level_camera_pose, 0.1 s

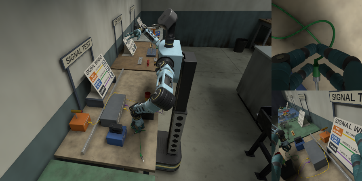R -47 431 1478, -52 16 -84, -81 21 55, 112, tips 19 -66 131, 19 66 131, -19 66 131, -19 -66 131. L -2 897 733, 7 100 4, 73 -2 -68, 0, tips 19 5 130, 19 -6 130, -19 -13 131, -19 11 131. Base. Camera 973, -1 59 81, 100 3 0
R488608620448516416419521555112t500500500i500500500m500500500r500500500 L500724433507600504573498432000t500500500i500500500m500500500r500500500 B500500500

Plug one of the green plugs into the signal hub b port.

L500724442508600502556497417000t500488494i500519489m500522489r500480489
